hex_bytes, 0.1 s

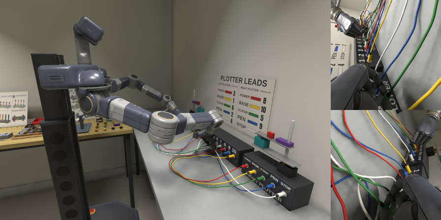R 247 444 847, 41 91 12, -36 3 93, 1, tips 18 36 106, 19 57 108, 7 46 63, -10 43 55, -22 42 50. L 146 442 1178, 60 78 16, -27 2 96, 1, tips 18 -35 107, 19 -57 107, 7 -45 62, -10 -43 55, -22 -42 50. Base. Camera 486, 0 27 96, 100 1 0

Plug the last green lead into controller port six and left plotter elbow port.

800800800800800800FED8008008008008008008008008008008008008008008007F5802805800800800FFF800800800800800800800800800800800800800800800800800800
